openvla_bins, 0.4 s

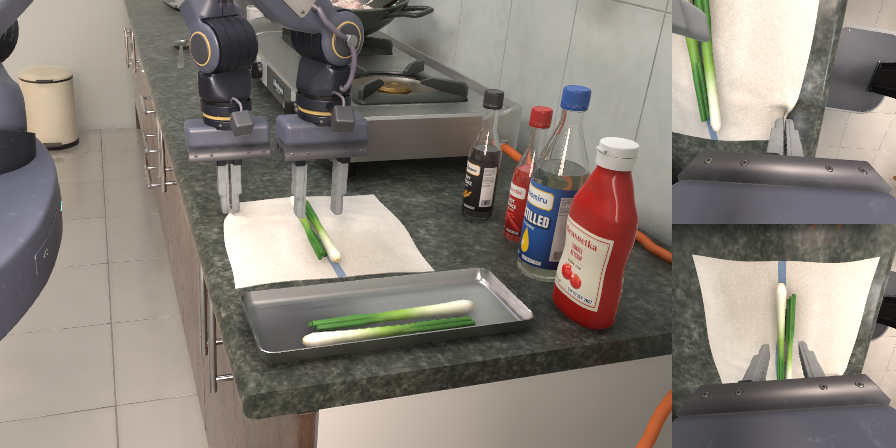R -23 -24 959, -6 91 41, -93 10 -35, 41. L -151 -29 1032, -3 91 42, -96 9 -26, 2. Base. Camera 425, 5 -91 -42

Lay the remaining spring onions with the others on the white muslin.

147 139 77 133 49 92 95 128 128 128 128 127 129 11 128 128 128
